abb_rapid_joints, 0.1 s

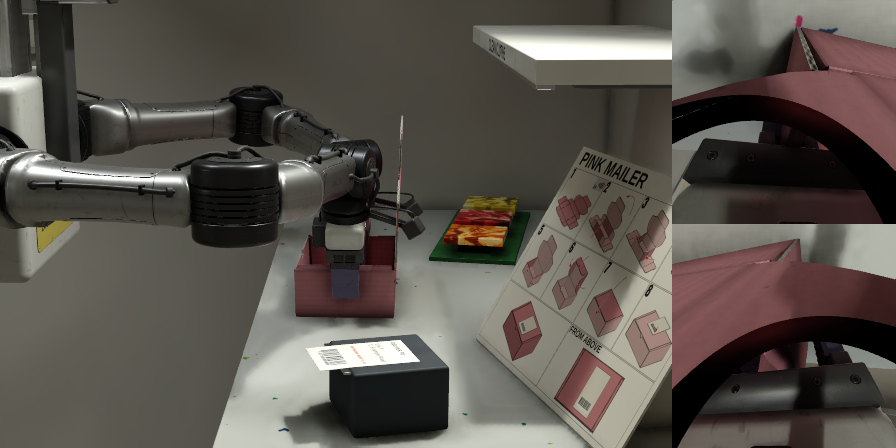R joints 91 25 -94 98 94 -74 76, 521 -20 57, 1 23 -97, -6 -97 -23, 59. L joints 90 40 -97 101 89 -83 58, 531 179 23, 0 0 -100, -5 -100 0, 9. Torso joints 282. Base. Camera 528 -1614 502, -1 97 -22, 100 1 0
T_ROB_R: MoveAbsJ [90.9,24.5,-93.6,97.7,93.7,-73.8,75.8], vmax, fine, tool0;
T_ROB_R: g_MoveTo 58.7;
T_ROB_L: MoveAbsJ [90.1,39.5,-97.2,101.0,88.8,-82.8,58.4], vmax, fine, tool0;
T_ROB_L: g_MoveTo 9.3;
Set_torso [282.0];
Set_base [0.0,0.0,0.0];

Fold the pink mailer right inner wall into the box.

T_ROB_R: MoveAbsJ [92.0,20.8,-96.7,95.4,92.6,-78.8,77.4], vmax, fine, tool0;
T_ROB_R: g_MoveTo 44.1;
T_ROB_L: MoveAbsJ [89.6,39.7,-97.6,101.2,88.3,-82.4,58.4], vmax, fine, tool0;
T_ROB_L: g_MoveTo 8.3;
